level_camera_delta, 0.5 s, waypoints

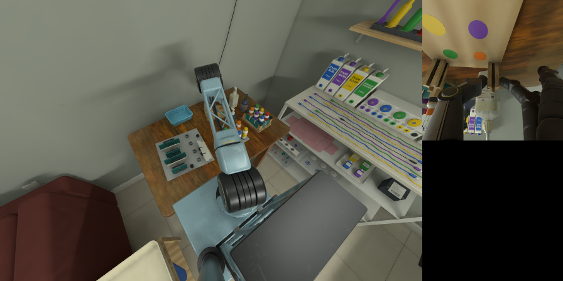R 106 873 1042, 59 78 21, -30 -3 95, 21, tips 0 -22 176, 30 99 175, 0 22 178, -30 102 174. Camera 948, 0 82 57, 100 0 0

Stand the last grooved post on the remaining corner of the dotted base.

R500501500500500500509t500494500i500505497m500504500r500504497
